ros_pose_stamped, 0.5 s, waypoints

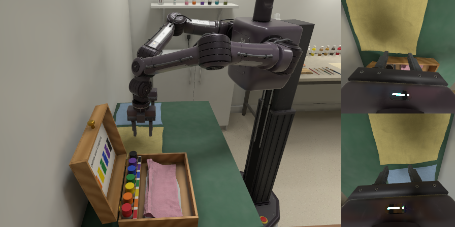R 553 -49 109, 0 1 -100, 99 -16 0, 54. L 581 131 111, 0 1 -100, -99 16 0, 54. Base. Camera 610 962 681, -15 -85 -50, -99 17 1
right_pose: {position: {x: 0.5526, y: -0.0487, z: 0.1093}, orientation: {x: -0.762, y: -0.648, z: -0.002, w: 0.002}}
right_gripper: {position: 0.0540}
left_pose: {position: {x: 0.5815, y: 0.1306, z: 0.1108}, orientation: {x: -0.648, y: 0.761, z: 0.002, w: 0.005}}
left_gripper: {position: 0.0542}
base: {forward: 0.0000, left: 0.0000, turn_left: 0.000}

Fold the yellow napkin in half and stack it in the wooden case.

right_pose: {position: {x: 0.5517, y: -0.0436, z: 0.1100}, orientation: {x: -0.762, y: -0.648, z: 0.000, w: -0.001}}
left_pose: {position: {x: 0.5806, y: 0.1357, z: 0.1105}, orientation: {x: -0.649, y: 0.761, z: -0.001, w: 0.003}}
base: {forward: -0.0009, left: 0.0013, turn_left: 0.001}
